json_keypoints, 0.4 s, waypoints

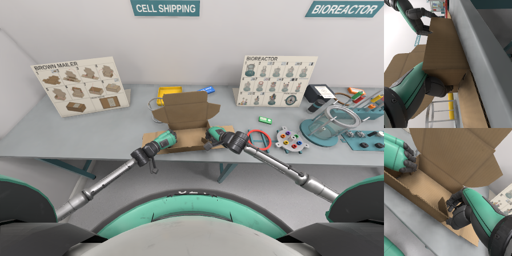R 391 -90 62, 3 15 -99, 96 26 7, 14, tips 3 30 122, 21 60 125, 4 60 125, -12 57 121, -27 59 110. L 451 111 33, 82 0 -57, -16 96 -23, 0, tips 14 -38 124, 17 -51 125, 6 -46 62, -10 -43 56, -22 -42 51. Base. Head 0 54. Camera 78 -3 639, 57 0 -82, 0 -100 0
{"right": {"points": [387.0, -108.6, 180.1, 374.1, -94.6, 60.4, 407.3, -85.6, 62.8], "thumb": [2.6, 30.3, 122.3], "index": [20.9, 60.0, 124.7], "middle": [3.9, 59.5, 124.7], "ring": [-12.4, 56.6, 121.5], "little": [-27.2, 58.6, 109.5]}, "left": {"points": [351.7, 110.3, 100.5, 449.0, 120.4, 30.3, 452.3, 101.2, 35.0], "thumb": [14.3, -37.9, 124.3], "index": [16.8, -50.7, 125.4], "middle": [6.4, -45.7, 62.0], "ring": [-10.1, -42.6, 56.0], "little": [-22.1, -42.2, 51.1]}, "base": [0.0, 0.0, 0.000], "head": [0.000, 0.948]}

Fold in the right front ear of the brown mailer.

{"right": {"points": [389.5, -101.7, 219.9, 375.1, -87.6, 100.2, 410.2, -78.1, 102.7], "thumb": [14.3, 31.4, 123.4], "index": [20.9, 62.0, 124.9], "middle": [3.9, 62.8, 124.7], "ring": [-12.4, 61.1, 121.5], "little": [-27.2, 62.6, 109.5]}, "left": {"points": [351.3, 112.2, 78.7, 452.4, 124.3, 14.3, 455.7, 104.8, 19.0], "thumb": [16.4, -53.2, 119.3], "index": [19.3, -36.1, 119.5], "middle": [6.5, -44.9, 62.6], "ring": [-10.5, -42.0, 55.8], "little": [-21.7, -42.2, 51.1]}, "base": [0.0, 0.1, 0.001]}
